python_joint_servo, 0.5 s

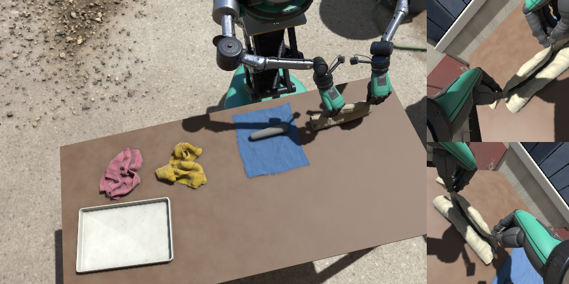R joints 97 18 -95 93 56 -63 59, 547 78 912, 2 -1 -100, 91 41 2, 0, tips 16 48 123, 24 54 126, 3 46 125, -13 47 121, -28 49 110. L joints 64 67 -60 115 53 -65 43, 532 249 895, 1 0 -100, -100 10 -1, 0, tips 15 -43 125, 18 -56 126, 2 -48 126, -12 -47 122, -27 -49 109. Torso joints 225. Base. Camera 1146 -445 2154, -42 3 -91, 21 97 -7
right.servo_j([1.700, 0.319, -1.655, 1.621, 0.979, -1.099, 1.036])
right.gripper.move(0.000)
right.move_thumb(0.016, 0.048, 0.123)
right.move_index(0.024, 0.054, 0.126)
right.move_middle(0.003, 0.046, 0.125)
right.move_ring(-0.013, 0.047, 0.121)
right.move_little(-0.028, 0.049, 0.110)
left.servo_j([1.112, 1.177, -1.045, 2.012, 0.920, -1.128, 0.755])
left.gripper.move(0.000)
left.move_thumb(0.015, -0.043, 0.125)
left.move_index(0.018, -0.056, 0.126)
left.move_middle(0.002, -0.048, 0.126)
left.move_ring(-0.012, -0.047, 0.122)
left.move_little(-0.027, -0.049, 0.109)
torso.move(0.225)
base.move(0.000, 0.000, 0.000)

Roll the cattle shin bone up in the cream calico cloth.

right.servo_j([1.670, 0.375, -1.685, 1.796, 0.827, -1.133, 1.186])
right.move_thumb(0.019, 0.072, 0.110)
right.move_index(0.019, 0.035, 0.118)
right.move_middle(0.005, 0.039, 0.120)
left.servo_j([1.036, 1.273, -1.053, 2.147, 0.816, -1.058, 0.867])
left.move_thumb(0.019, -0.076, 0.109)
left.move_index(0.019, -0.036, 0.118)
left.move_middle(0.005, -0.039, 0.121)
